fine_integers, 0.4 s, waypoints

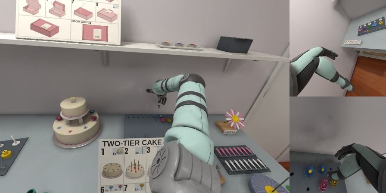R 238 -827 148, 1 0 -100, -21 -98 -1, 47, tips 13 10 105, 20 68 105, 5 69 105. L 408 364 507, 0 0 -100, -100 0 0, 81, tips 13 10 103, 18 -89 104, 3 -90 105. Base. Head -66 27. Camera 75 -85 616, 32 -81 -48, -91 -41 8
23813,-82664,14840,-31201,3252,-124,4653,1253,980,10465,2050,6840,10501,548,6946,10528,40752,36413,50651,-22182,22192,-9,8060,1269,1034,10330,1781,-8905,10425,344,-8954,10524,0,0,0,-11494,4678

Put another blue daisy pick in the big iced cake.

22702,-83530,9175,-31062,4604,-51,4682,1238,992,10466,2045,6841,10498,544,6951,10524,40762,36397,50675,-22179,22186,-4,8060,1269,1035,10330,1782,-8905,10425,344,-8954,10524,-6,-4,-1,-11476,4678
